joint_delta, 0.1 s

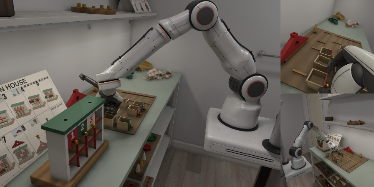R joints -24 38 96 -71 67 136, 701 104 918, 36 1 -93, 3 -100 0, 28, tips 21 32 176, 22 101 178, 9 62 105, -14 57 94, -31 55 84. Torso joints 568. Base. Camera 232 948 1427, 27 -88 -38, -94 -32 7

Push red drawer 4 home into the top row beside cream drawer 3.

R500500500500500500495t500503500i499499500m500500500r500500500l500500500 B500500500
